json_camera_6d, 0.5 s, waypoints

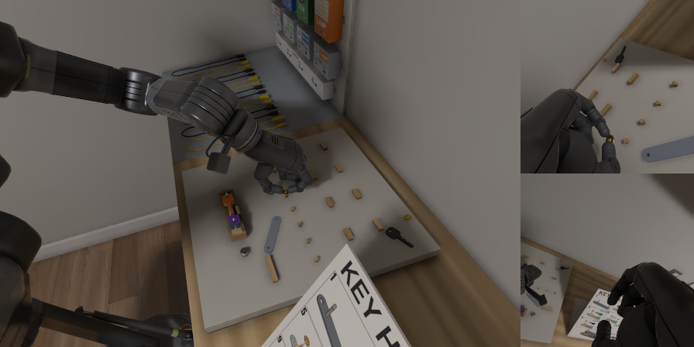R -178 -182 170, 11 71 70, 99 -9 -8, 11, tips 18 29 106, 17 65 108, 6 44 74, -10 40 66, -21 39 60. L 50 36 604, 12 70 71, -99 7 10, 1, tips 18 -35 106, 18 -57 108, 7 -45 63, -10 -43 56, -22 -42 51. Base. Camera 533, -12 -70 -70
{"right": {"position": [-0.178, -0.182, 0.170], "rotation": [-0.007, -0.703, 0.711, 0.993, -0.085, -0.075], "gripper": 0.011, "thumb": [0.018, 0.029, 0.106], "index": [0.017, 0.065, 0.108], "middle": [0.006, 0.044, 0.074], "ring": [-0.010, 0.040, 0.066], "little": [-0.021, 0.039, 0.060]}, "left": {"position": [0.050, 0.036, 0.604], "rotation": [-0.021, 0.713, -0.700, -0.992, 0.071, 0.102], "gripper": 0.001, "thumb": [0.018, -0.035, 0.106], "index": [0.018, -0.057, 0.108], "middle": [0.007, -0.045, 0.063], "ring": [-0.010, -0.043, 0.056], "little": [-0.022, -0.042, 0.051]}, "base": [0.000, 0.000, 0.000]}

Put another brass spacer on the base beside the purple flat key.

{"right": {"position": [-0.179, -0.182, 0.170], "rotation": [-0.007, -0.706, 0.708, 0.993, -0.088, -0.078], "gripper": 0.011, "thumb": [0.018, 0.028, 0.106], "index": [0.018, 0.066, 0.108], "middle": [0.006, 0.044, 0.074], "ring": [-0.010, 0.040, 0.066], "little": [-0.020, 0.039, 0.060]}, "left": {"position": [-0.044, 0.075, 0.579], "rotation": [-0.433, 0.674, -0.599, -0.894, -0.237, 0.380], "gripper": 0.000, "thumb": [0.018, -0.041, 0.103], "index": [0.020, -0.050, 0.105], "middle": [0.007, -0.045, 0.063], "ring": [-0.010, -0.043, 0.056], "little": [-0.022, -0.042, 0.051]}, "base": [0.000, 0.000, 0.000]}
